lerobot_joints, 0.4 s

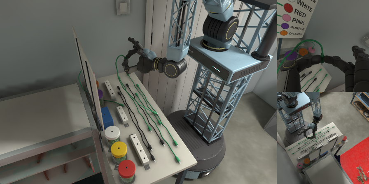R joints -12 33 8 141 82 -82 53, 563 -110 1149, 45 -87 -20, -72 -49 49, 5, tips 0 -17 157, 30 97 176, 0 12 160, -30 94 176. Torso joints 625. Camera 910 665 1678, -36 -65 -67, -88 47 1
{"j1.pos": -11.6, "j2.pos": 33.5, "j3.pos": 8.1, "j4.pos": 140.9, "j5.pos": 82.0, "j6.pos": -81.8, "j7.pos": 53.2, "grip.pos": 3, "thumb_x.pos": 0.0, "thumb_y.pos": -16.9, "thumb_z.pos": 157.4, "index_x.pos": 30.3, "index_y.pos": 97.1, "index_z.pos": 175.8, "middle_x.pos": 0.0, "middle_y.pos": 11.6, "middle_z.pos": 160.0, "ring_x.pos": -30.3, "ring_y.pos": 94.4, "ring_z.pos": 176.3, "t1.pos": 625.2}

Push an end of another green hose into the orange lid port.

{"j1.pos": -5.5, "j2.pos": 45.3, "j3.pos": 0.8, "j4.pos": 137.4, "j5.pos": 57.8, "j6.pos": -84.5, "j7.pos": 75.8, "grip.pos": 0, "thumb_x.pos": 0.0, "thumb_y.pos": -1.9, "thumb_z.pos": 147.7, "index_x.pos": 30.3, "index_y.pos": 96.8, "index_z.pos": 175.9, "middle_x.pos": 0.0, "middle_y.pos": -14.1, "middle_z.pos": 141.1, "ring_x.pos": -30.3, "ring_y.pos": 94.2, "ring_z.pos": 176.4, "t1.pos": 625.2}
